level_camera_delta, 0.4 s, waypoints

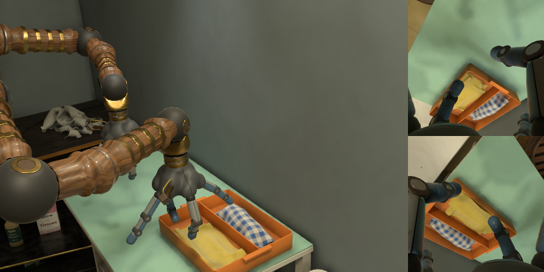R -104 685 1013, 0 100 0, -51 0 86, 70, tips 0 -45 179, 144 0 159, 0 45 179, -146 0 157. L -302 685 1350, 0 100 0, -44 0 90, 70, tips 0 44 179, 146 0 158, 0 -45 179, -146 0 158. Base. Camera 900, -3 40 92, 100 7 0

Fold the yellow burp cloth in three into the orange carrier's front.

done
